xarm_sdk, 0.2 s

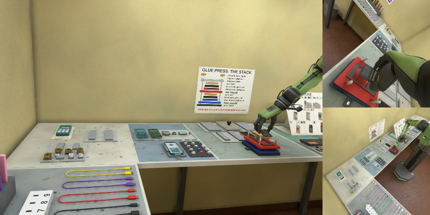R 269 -323 107, 6 -20 -98, 96 28 0, 42, tips 15 17 125, 24 74 126, 6 74 125, -10 42 57. Base. Camera 775 914 478, 3 -97 -23, -100 -5 7
arm.set_servo_cartesian([269.5, -322.6, 107.4, 179.9, 12.0, 106.4])
arm.set_gripper_position(372)
arm.move_thumb(14.5, 16.8, 124.6)
arm.move_index(23.7, 74.0, 125.7)
arm.move_middle(5.8, 73.7, 125.5)
arm.move_ring(-10.3, 42.1, 57.3)
base.move(0.0, 0.0, 0.0)

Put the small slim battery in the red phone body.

arm.set_servo_cartesian([270.6, -322.3, 85.2, 180.5, 11.9, 106.5])
arm.set_gripper_position(243)
arm.move_thumb(15.8, 25.8, 123.6)
arm.move_index(22.9, 70.2, 124.6)
arm.move_middle(6.5, 70.0, 124.7)
